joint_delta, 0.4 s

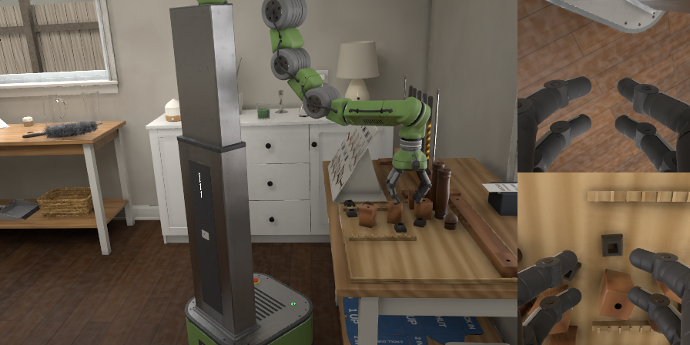R joints 82 7 27 61 139 117 -77, 137 -643 876, -3 1 -100, -72 70 2, 42, tips 18 -29 147, 18 29 147, -18 29 147, -18 -29 147. L joints 49 -19 10 51 144 67 144, 75 287 607, -36 -2 -93, -88 -33 34, 20, tips 18 18 146, 18 -18 146, -18 -18 146, -18 18 146. Torso joints 839. Base. Camera -1009 -1355 1402, 60 74 -31, 76 -65 -5

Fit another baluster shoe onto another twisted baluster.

R505482448515537356555501t500500500i500500500m500501500r500501500 Lt500500500i500500500m500500500r500500500 B500500500
